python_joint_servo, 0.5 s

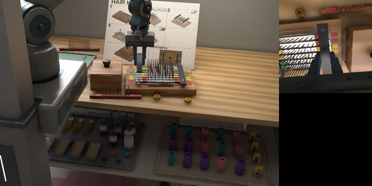R joints 35 41 -1 116 2 23 -47, 426 -265 109, 0 -1 -100, -16 99 -1, 21. Torso joints 586. Base. Camera -883 -465 716, 86 13 -49, 16 -99 2
arm.servo_j([0.606, 0.714, -0.024, 2.019, 0.032, 0.403, -0.815])
arm.gripper.move(0.021)
torso.move(0.586)
base.move(0.000, 0.000, 0.000)

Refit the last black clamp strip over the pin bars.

arm.servo_j([0.607, 0.747, -0.019, 2.019, 0.035, 0.373, -0.814])
arm.gripper.move(0.000)
base.move(0.000, 0.000, -0.001)
